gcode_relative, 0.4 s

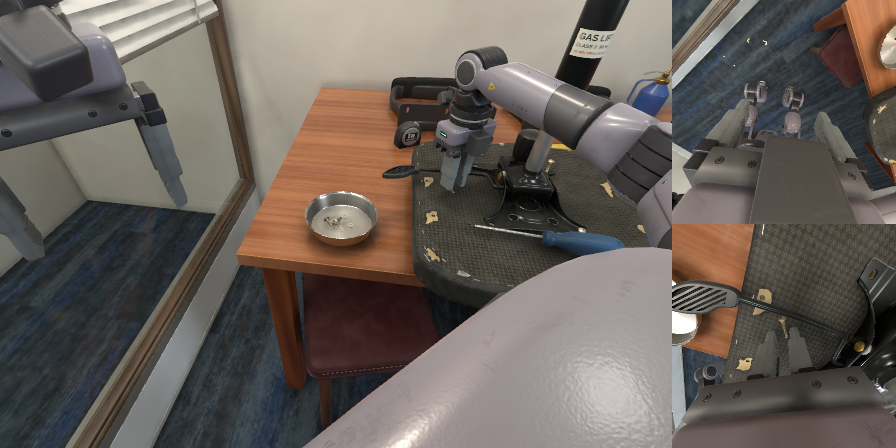R 445 -569 105, -3 0 -100, -21 -98 0, 18. L 403 -26 319, 0 0 -100, 0 -100 0, 94. Camera 126 -49 492, 60 -44 -67, -59 -81 0

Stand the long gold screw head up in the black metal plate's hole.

T1 G91 G1 X0.8 Y-1.9 Z-4.7 A-0.3 B-0.4 C1.5 S18.4
T2 G91 G1 X0.0 Y0.1 Z0.0
